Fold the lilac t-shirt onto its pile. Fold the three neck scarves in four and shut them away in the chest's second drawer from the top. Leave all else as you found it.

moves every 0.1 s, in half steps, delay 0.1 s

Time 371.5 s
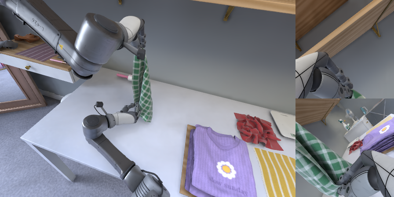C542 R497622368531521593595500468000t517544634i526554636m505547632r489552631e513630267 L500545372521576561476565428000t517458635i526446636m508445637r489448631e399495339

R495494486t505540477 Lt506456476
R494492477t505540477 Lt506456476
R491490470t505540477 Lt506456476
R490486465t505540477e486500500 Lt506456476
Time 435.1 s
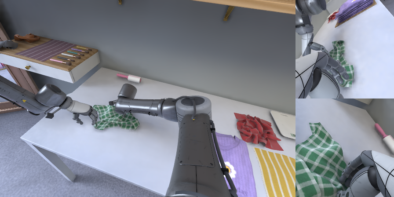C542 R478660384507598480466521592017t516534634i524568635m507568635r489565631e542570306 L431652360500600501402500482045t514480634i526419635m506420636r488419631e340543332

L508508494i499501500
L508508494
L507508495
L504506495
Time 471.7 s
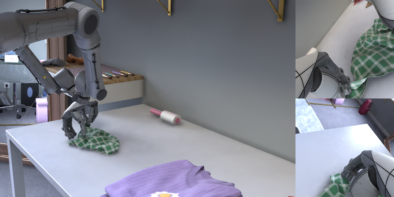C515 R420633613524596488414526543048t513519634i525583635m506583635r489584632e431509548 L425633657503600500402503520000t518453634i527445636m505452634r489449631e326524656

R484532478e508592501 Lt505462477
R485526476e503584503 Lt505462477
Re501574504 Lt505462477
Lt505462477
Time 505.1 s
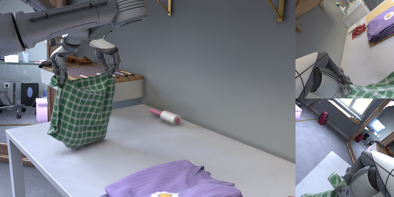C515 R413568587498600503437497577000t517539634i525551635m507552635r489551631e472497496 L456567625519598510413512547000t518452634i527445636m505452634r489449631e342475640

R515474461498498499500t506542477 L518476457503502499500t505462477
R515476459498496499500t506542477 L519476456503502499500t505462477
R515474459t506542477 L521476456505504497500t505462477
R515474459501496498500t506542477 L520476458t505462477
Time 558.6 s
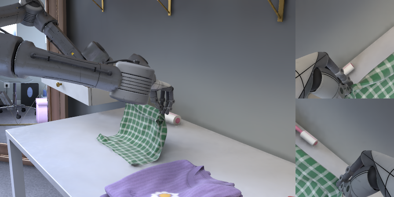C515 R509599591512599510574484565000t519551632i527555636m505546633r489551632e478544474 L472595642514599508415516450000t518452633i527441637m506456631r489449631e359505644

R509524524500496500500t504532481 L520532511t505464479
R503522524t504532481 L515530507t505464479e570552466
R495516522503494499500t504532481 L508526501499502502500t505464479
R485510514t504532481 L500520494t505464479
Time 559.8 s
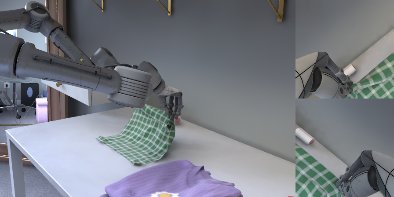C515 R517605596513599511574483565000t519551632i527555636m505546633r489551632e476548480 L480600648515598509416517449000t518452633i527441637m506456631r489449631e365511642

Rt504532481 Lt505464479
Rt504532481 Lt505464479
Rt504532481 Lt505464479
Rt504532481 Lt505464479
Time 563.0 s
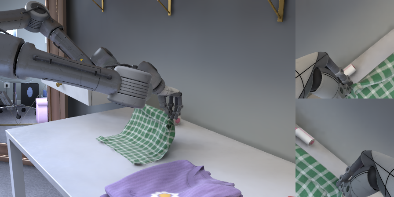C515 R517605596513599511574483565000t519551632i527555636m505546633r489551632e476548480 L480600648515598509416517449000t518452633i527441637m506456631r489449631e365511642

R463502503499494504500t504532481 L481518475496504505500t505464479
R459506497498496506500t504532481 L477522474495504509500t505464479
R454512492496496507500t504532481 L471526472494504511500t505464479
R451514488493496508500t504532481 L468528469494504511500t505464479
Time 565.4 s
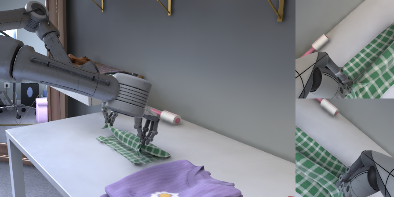C515 R489624577486598489576518562000t519551632i527555636m505546633r489551632e476552473 L451623627485599492414483453000t518451633i528441637m506455631r489449631e365511643

R473518485494500506500t504532481 L468526483497500510500t505465479
R473518485494498504500t504532481 L470524484497500510500t505465479
R479516487494498504500t504532481e491508539 L473520487498500508500t505465479
R485510489t504532480 L478516491t505465479
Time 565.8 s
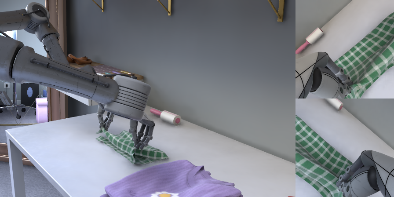C515 R484627574482597486575523562000t519551632i527555636m505546633r489551632e476554472 L446627623480597489415477453000t518451633i528441637m506455631r489449631e365512643

Rt504532480 L483512494501500504500t505465479
R495504496t504532481 Lt505465479
Rt504532481 Lt505465479
Rt504532481 Lt505465479
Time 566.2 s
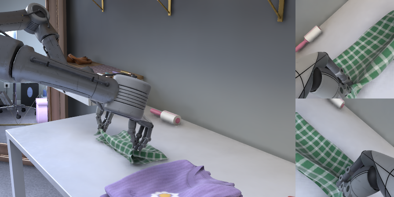C515 R483628573481597485575524561000t519551632i527555636m505546633r489551632e476553472 L445628622478597488415476453000t518451633i528441637m506455631r489449631e365513643

Rt504532480 Lt505465479
Rt504532480 Lt505465479
R497504497t504532481 L492504499t505465479
Rt504532481 L494504500t505465479
Rt504532481 Lt505465479
Rt504532480 L490506499t505465479
Rt504532480 Lt505465479
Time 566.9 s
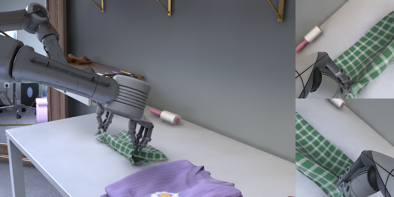C515 R483628573481597485575524561000t519551632i527555636m505546633r489551632e476554472 L446628623478597488415475453000t518451633i528441637m506455631r489449631e365512642

Rt504532481 Lt505465479
Rt504532481 Lt505465479
Rt504532481 Lt505465479
Rt504532480 Lt505465479
Rt504532480 Lt505465479
Rt504532481 Lt505465479
Rt504532481 Lt505465479
Rt504532481 Lt505465479
Rt504532480 Lt505465479
Rt504532480 Lt505465479
R497506497t504532481 L490510499t505465479
R499510497499502502500t504532481 L490512499t505465479
R497514497499504502500t504532481 L489516496t505465479
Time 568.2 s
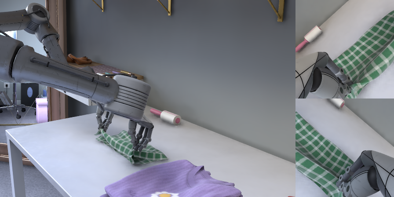C515 R483629573481597485575524561000t519551632i527555636m505546633r489551632e476554472 L445628623478597488415476453000t518451633i528441637m506455631r489449631e365512643

R497516497t504532480 L488522498t505465479
R499518497499504497500t504532480 L488524498t505465479
R499518497t504532481 L490522499502500501500t505465479
R502518501501502496500t504532481 L494520500503500499500t505465479
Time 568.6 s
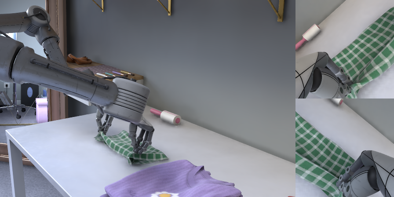C515 R484632573481597485577524559000t519551632i527555636m505546633r489551632e475556472 L445632623479597488415476453000t518451633i528441637m506455631r489449631e366515643

R506516502504502495500t504532480 L497518503503500497500t505465479
R506514502504502495500t504532480 L499518504504500495500t505465479
R506514502504502493500t504532481 L501516503504500495500t505465479e538538479
R506514502504504493500t504532481 L499518502504500495500t505465479e539538477
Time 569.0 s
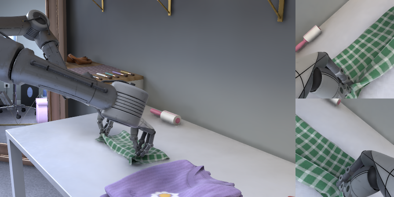C515 R486634574484598489579520558000t519551632i527555636m505546633r489551632e474558472 L447634624483598490414480453000t518451633i528441637m506455631r489449631e365520643

R506514502504504495500t504532480 L499516502504500495500t505465479
R504512501502502494500t504532480 L499516502504500495500t505465479
R502510501t504532480 L497514503t505465479
R501506498501500498500t504532481 L494510500t505465479
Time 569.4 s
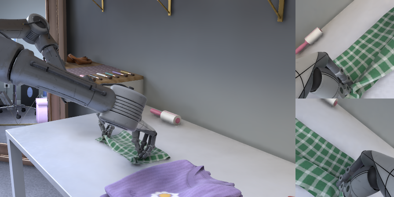C515 R488637575488599491581515557000t519551632i527555636m505546633r489551632e473561473 L449636625487599493413485453000t518451633i528441637m506455631r489449631e364523644

Rt504532481 L492508498502500501500t505465479
Rt504532481 Lt505465479
Rt504532480 Lt505465479
Rt504532480 Lt505465479
Rt503528484i492477488m500495496r500502500 L490508499t504469483i492527488m499502499r500498500
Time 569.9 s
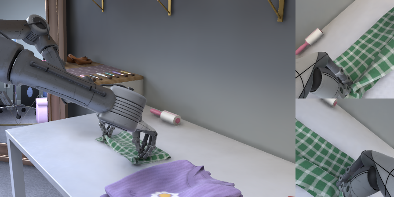C515 R488637575488599492581514557000t519551632i527555636m505546633r489551632e472561472 L449637625488599493413486453000t518451633i528441637m506455631r489449631e364524644

R495504496501498498500t499507495i497495497m501510500r500512501 Lt500488493i496507497m501491502r500488501
R496504494t496482501i499514500m501523503r500523501 L487506500503502499500t496516501i499489499m501472505r500478501
R494504492501496496500t495471503i500522500m500533504r500528501 L487506500503504497500t495528502i499482499m501466504r500476500
R496504492501494496500t494464504i498523499m500531503r500517499 L487506500503506499500t494533503i498479499m501472504r500486499
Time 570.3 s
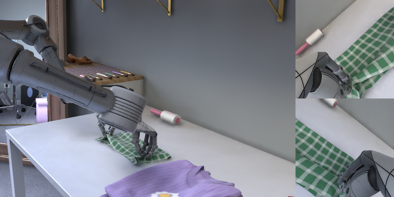C515 R488637575490599493580513558000t519548630i526563636m506558633r489569633e472562472 L449637625490599494412488453003t518456632i526435636m507439634r488432632e363525644

R496504494503494497500t496479502m500516500 L489506501501506498500t497517501i499487499m499488501r500491499
R494504492503494497500t499494500i499505499m500503499 L489506501501504496500t499504500i499496499m499497500
R494504492501494496500t500501500 L487506500503504497500i500501499
R494504492501494496500i500499500m500498500 L488506498503506497500i500501500
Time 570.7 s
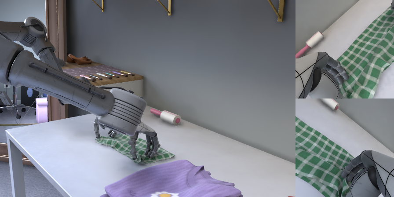C515 R488637574493600495578509562046t513519634i525581635m506582635r489581632e472562469 L448637626493600496410492457044t514480634i525419635m506420635r488420631e360527646

R496504492504494495500 L489508501503506497500
R497504491504496495500t500501500 L487508500503506497500
R495504490503496497500t500503500r500498500 L487506500501504496500
R494506492503494497500t500507499i500497500m500498500r500495500 L490506499501504496500
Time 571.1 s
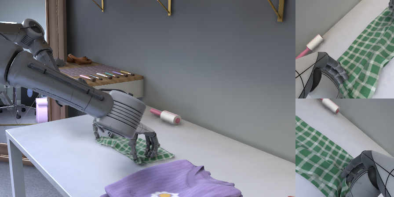C515 R489637573497600498576504565043t514521634i525581635m506580635r489581632e472563466 L447637626496600498408496461043t514479634i525420636m506420635r488419631e357529647

R496506492501494496500t501510498i500495499m500497499 L490508499503506497500
R496504492501496496500t500507499i500496500r500496500 L489508501503506497500
R496504494501496498500t500502500m500498500
R496504494501496498500t499498501r500498500 L490506499500502500500
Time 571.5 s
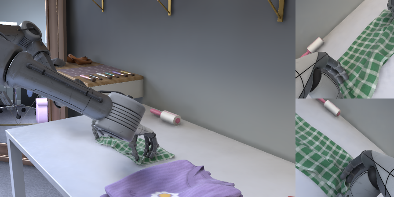C515 R489637572499600500573501568030t515530633i525576635m506578634r489575631e472564463 L447637627500600500407500464043t514479634i525420636m506420635r488419631e353531649

Rr500498500 L492504498
Rm500499500r500498500
Rr500498500
hold
Rt500499500
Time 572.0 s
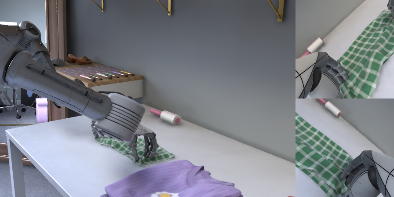C515 R489637572500600500573500569032t515528634i525576635m506576635r489572631e472564462 L446637627500600500407500464043t514479634i525420636m506420635r488419631e353532649

L493506496
L491508495
hold
Rt500499500i500501500
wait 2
R495492496e504494539 L492496498
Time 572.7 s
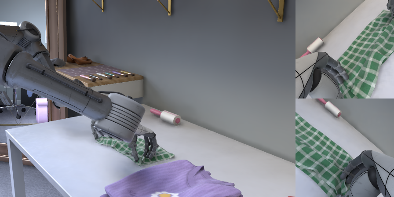C515 R489637572500600500573500568034t515526634i525577635m506576635r489572631e472564462 L446637627500600500407500464043t514479634i525420636m506420635r488419631e353532649

R497480495500498500500e509486537 L492486499502502501500
R497468495500496500500 L491474501502504501500e536488486
R497460495498492499500t499495500i500503500m500504500r500509500 L493466502499506502500e536478486
R499462496497482501500 L496466501499514502500e536476486
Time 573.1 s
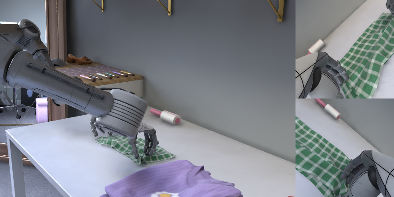C515 R489633571500600501572499569034t515526634i525577635m506576635r489572631e474561461 L446633627501600500406501466043t514479634i525420636m506420635r488419631e352528649

R503466497497474501500 L498468499501520503500
R501468498500472500500 L500468500501524503500
R503468499500472500500 L500468500499526502500
R503468499499470502500 L500470500499526502500
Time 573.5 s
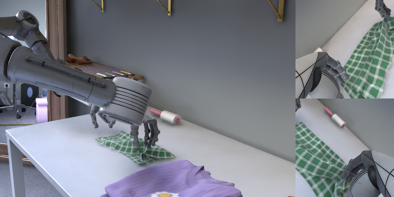C515 R490624571500600500559500581042t514521634i525580635m506580635r489581631e476552459 L447625628500600500402501479043t514479634i525420636m506420635r488419631e351519650

R501468498499470502500 L500470500499526502500
R501468498500470500500 L501470498499526502500
R499472497498472499500 L501472498499524502500
R499478496497478501500 L496478499499520502500
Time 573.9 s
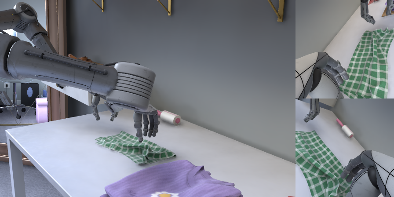C515 R491616572500600501539499592042t514521634i525580635m506580635r489581631e479542456 L449616628501600500400501500043t514479634i525420636m506420635r488419631e350511650

R497484497499484502500 L496486499499514502500
R497494497497492501500 L494498500
L492506498499502502500
R493506496
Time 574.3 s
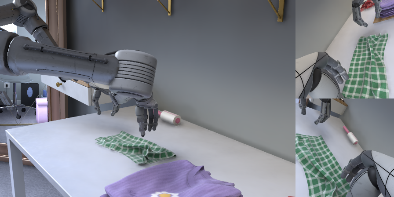C515 R492612572500600500528500596042t514521634i525580635m506580635r489581631e480535456 L449611628501600500401501511043t514479634i525420636m506420635r488419631e350505649

hold
hold
hold
R488512498497504501500 L490512492499494504500
R483516501495510503500 L485518487500488506500
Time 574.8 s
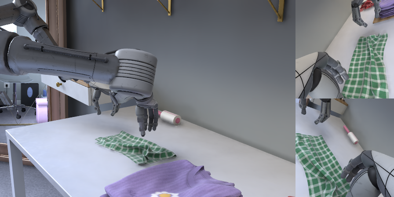C515 R492612572500600500528500596042t514521634i525580635m506580635r489581631e480535456 L449612628501600500401501511043t514479634i525420636m506420635r488419631e350505649

R478522503492516504500 L483526482499484508500
R475524505492520504500 L480530477498480512500
R473526506492522506500e497526575 L479530474498478512500
R473526506492522506500 L480530477499478510500e576516468
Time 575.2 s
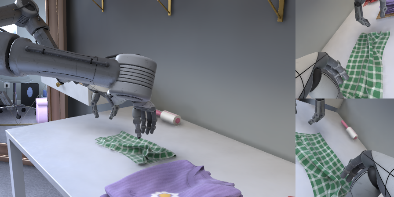C515 R488616573496600496541505591042t514521634i525580635m506580635r489581631e479540461 L447616624495600498400495497043t514479634i525420636m506420635r488419631e354506647

R471526505490522505500 L479532474498478512500
R471528505490524505500 L478530476498478512500
R473528506490524505500 L476530476498478512500e564528470
R471526505490522505500 L476530476500478513500e556538476
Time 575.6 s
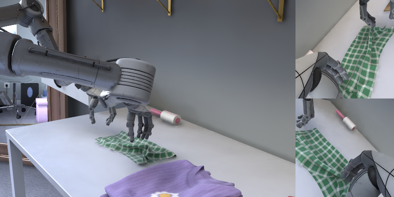C515 R483620575491599491554512583042t514521634i525580635m506580635r489581631e479543466 L444620620489599495402488482043t514479634i525420636m506420635r488419631e358506645

R471524505492522504500 L478530476500478513500e559534473
R473524506492522504500 L479530474498480512500e566526467
R475526507490522505500 L479528474499480510500e564526466
R475526507490522505500 L480528477501478511500
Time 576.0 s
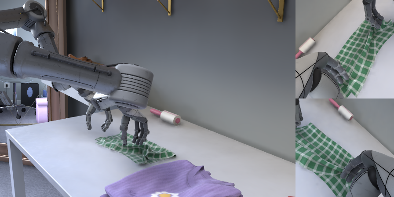C515 R478625576485598488567519572042t514521634i525580635m506580635r489581631e477547473 L441625615482598491408480467043t514479634i525420636m506420635r488419631e362510644

R475528505492520504500 L481532481501482511500
R480530502493516502500 L482534484499486508500
R489534501496508501500 L487536489
R496536501 L490538497
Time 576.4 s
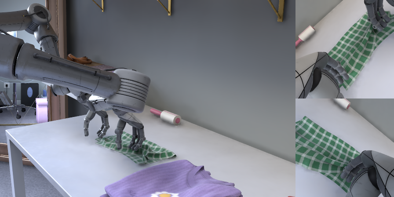C515 R473631578480597485577525559042t514521634i525580635m506580635r489581631e475551479 L438631611478597487415475454043t514479634i525420636m506420635r488419631e367514642

R498532499 L492534499501500503500
R499524497 L492524498
L492514498
R495506496 L490510497
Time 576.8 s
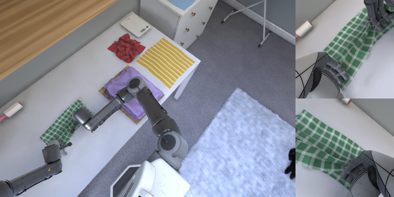C565 R421807337520597484425526561042t514521634i525580635m506580635r489581631e516725361 L398807295518597481566474429043t514479634i525420635m506420635r488419631e385689219

hold
Ri500501501
hold
L502508489i501498500
R505506496499500497500 L498508487
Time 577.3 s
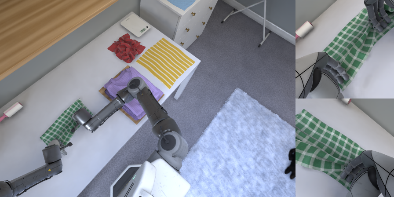C565 R421807337519597484425525561042t514521634i525579635m506580635r489581631e516726361 L398807295517597482566475429042t514479634i524421635m506420635r488419631e385689219

Ri500502500 L492508486
L489508484
L489508484
Ri501502500 L487508483i500497501m501499500
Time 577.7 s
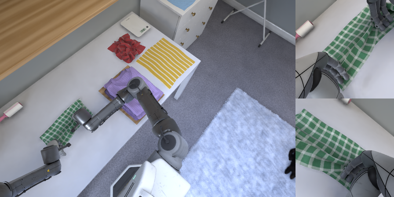C565 R421807337520597483425526561042t514521634i524579635m506580635r489581631e516726361 L396807294517597482566475429042t514479634i525421635m506420635r488419631e384689217

L487508483e504520519
Ri501503500 L487508483i499497501e504526517
L488508481
L488508481
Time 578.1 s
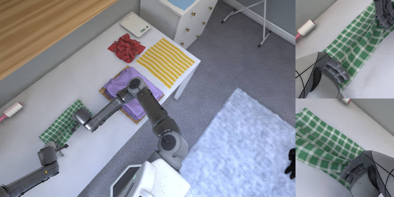C565 R421807337520597484425526561042t514521634i525580635m506580635r489581631e516726361 L393807293517597482566475429043t514479634i525421635m507419635r488419631e384690214

R504504498i500502501 L491510485i500497500
L494510487
Lm499500500
L500508488
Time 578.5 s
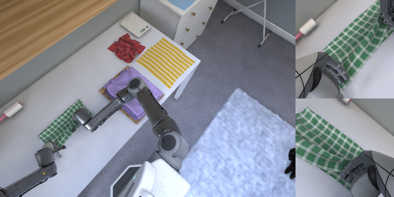C565 R421807337520597483425526561042t514521634i525580635m506580635r489581631e516726361 L390807291517597482566475429043t514479634i525420635m507419635r488419631e383690212

L502508489
Ri500503501 Li500497501
hold
Lm500501501
R505500496i501503500e467502482
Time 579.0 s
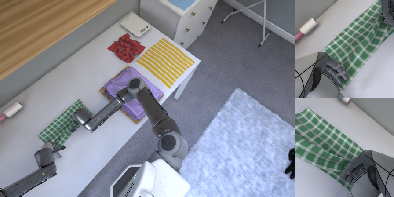C565 R421807337520597483425526561042t514521634i525580636m506580635r489581631e516726361 L390807291517597482566475429043t514479634i525420636m506419635r488419631e383690212

R507492493e467496484
R510480492 Lm500500499
R511470493i500498499 Li500496500
R512474503502498501500
